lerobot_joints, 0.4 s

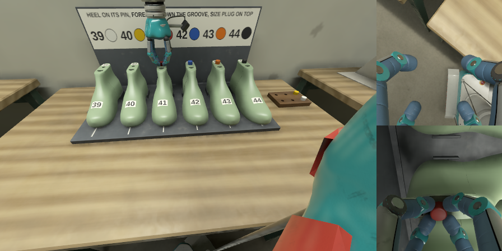R joints 77 44 -81 54 -86 77 105, 599 -316 142, 1 1 -100, -16 99 1, 17, tips 0 -16 122, 15 0 123, 0 15 122, -15 0 123. L joints 50 83 -48 135 -107 80 23, 385 325 224, 31 0 -95, 71 -66 23, 65, tips 0 39 123, 39 0 123, 0 -39 123, -39 0 123. Torso joints 511. Base. Head -40 43. Camera 140 -54 310, 56 -47 -68, -65 -76 0
{"right_j1.pos": 76.9, "right_j2.pos": 43.9, "right_j3.pos": -80.9, "right_j4.pos": 53.5, "right_j5.pos": -85.6, "right_j6.pos": 77.0, "right_j7.pos": 104.8, "right_grip.pos": 13, "right_thumb_x.pos": 0.0, "right_thumb_y.pos": -15.6, "right_thumb_z.pos": 122.0, "right_index_x.pos": 14.7, "right_index_y.pos": 0.0, "right_index_z.pos": 122.6, "right_middle_x.pos": 0.0, "right_middle_y.pos": 14.5, "right_middle_z.pos": 122.1, "right_ring_x.pos": -15.0, "right_ring_y.pos": 0.0, "right_ring_z.pos": 122.6, "left_j1.pos": 49.5, "left_j2.pos": 83.2, "left_j3.pos": -48.4, "left_j4.pos": 135.1, "left_j5.pos": -107.5, "left_j6.pos": 79.9, "left_j7.pos": 23.4, "left_grip.pos": 52, "left_thumb_x.pos": 0.0, "left_thumb_y.pos": 39.4, "left_thumb_z.pos": 123.3, "left_index_x.pos": 39.1, "left_index_y.pos": 0.0, "left_index_z.pos": 122.9, "left_middle_x.pos": 0.0, "left_middle_y.pos": -39.4, "left_middle_z.pos": 123.0, "left_ring_x.pos": -39.3, "left_ring_y.pos": 0.0, "left_ring_z.pos": 123.0, "t1.pos": 511.0, "forward.pos": 0.0, "left.pos": 0.0, "turn_left.pos": 0.0, "pan.pos": -40.4, "tilt.pos": 42.9}

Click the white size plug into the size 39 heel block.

{"right_j1.pos": 77.7, "right_j2.pos": 45.1, "right_j3.pos": -80.7, "right_j4.pos": 55.2, "right_j5.pos": -85.3, "right_j6.pos": 77.9, "right_j7.pos": 105.6, "right_grip.pos": 18, "right_thumb_x.pos": 0.0, "right_thumb_y.pos": -18.2, "right_thumb_z.pos": 122.6, "right_index_x.pos": 18.4, "right_index_y.pos": 0.0, "right_index_z.pos": 123.3, "right_middle_x.pos": 0.0, "right_middle_y.pos": 18.7, "right_middle_z.pos": 122.1, "right_ring_x.pos": -18.9, "right_ring_y.pos": 0.0, "right_ring_z.pos": 123.3, "left_j1.pos": 49.5, "left_j2.pos": 83.2, "left_j3.pos": -48.4, "left_j4.pos": 135.1, "left_j5.pos": -107.5, "left_j6.pos": 79.9, "left_j7.pos": 23.4, "left_grip.pos": 52, "left_thumb_x.pos": 0.0, "left_thumb_y.pos": 38.7, "left_thumb_z.pos": 123.1, "left_index_x.pos": 39.3, "left_index_y.pos": 0.0, "left_index_z.pos": 123.0, "left_middle_x.pos": 0.0, "left_middle_y.pos": -38.7, "left_middle_z.pos": 122.8, "left_ring_x.pos": -39.1, "left_ring_y.pos": 0.0, "left_ring_z.pos": 123.1, "t1.pos": 511.1, "forward.pos": 0.0, "left.pos": 0.0, "turn_left.pos": 0.0, "pan.pos": -40.3, "tilt.pos": 42.9}
